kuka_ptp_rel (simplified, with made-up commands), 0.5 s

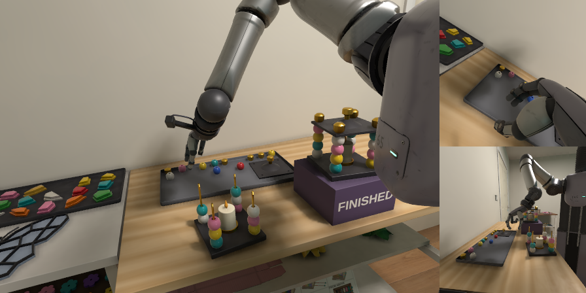R joints 139 34 10 122 58 54 -16, 482 -268 965, 30 11 -95, 34 -94 -1, 35, tips 12 16 104, 20 63 105, 5 63 105, -8 34 55. Torso joints 831. Base. Camera 255 316 1239, 22 -91 -36, -98 -20 -9

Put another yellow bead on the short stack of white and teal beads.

PTP_REL {A1 2.22, A2 2.96, A3 -10.90, A4 -9.50, A5 -5.87, A6 -20.12, A7 -21.74}
GRIP(34.4)
